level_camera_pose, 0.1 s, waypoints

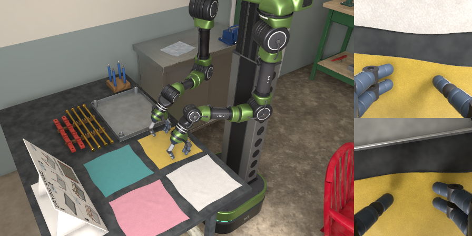R -95 1094 1314, 0 100 0, 86 0 51, 52, tips 0 -35 146, 12 34 146, -12 34 146. L 8 1094 1143, 0 100 1, -86 1 -52, 53, tips 0 35 146, 12 -34 146, -12 -34 146. Base. Camera 1918, 0 61 80, 100 0 0
R476773578500600500586500551052t500500500i500500500m500500500 L502773536500600501414501448053t500500500i500500500m500500500 B500500500

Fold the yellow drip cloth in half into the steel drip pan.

R476775579500600500586500551053t500499500 L502775536500600500415500448053t500501500 B501500500
